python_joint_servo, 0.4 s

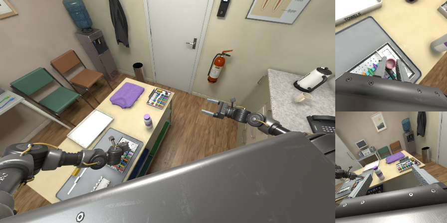R joints -10 57 -16 94 -14 31 -131, 479 -378 298, 69 71 -16, 70 -70 -15, 110. L joints 53 32 -127 96 12 -61 -70, 456 224 83, 62 1 -79, 0 -100 -1, 26. Torso joints 934. Base. Camera 119 -19 882, 54 -15 -83, -26 -96 0
right.servo_j([-0.171, 0.998, -0.275, 1.644, -0.247, 0.544, -2.285])
right.gripper.move(0.110)
left.servo_j([0.922, 0.561, -2.215, 1.676, 0.208, -1.071, -1.223])
left.gripper.move(0.026)
torso.move(0.934)
base.move(0.000, 0.000, 0.000)

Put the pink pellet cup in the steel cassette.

right.servo_j([-0.174, 1.000, -0.273, 1.650, -0.246, 0.541, -2.284])
left.servo_j([0.864, 0.468, -2.224, 1.596, 0.291, -1.013, -1.374])
left.gripper.move(0.021)
torso.move(0.933)
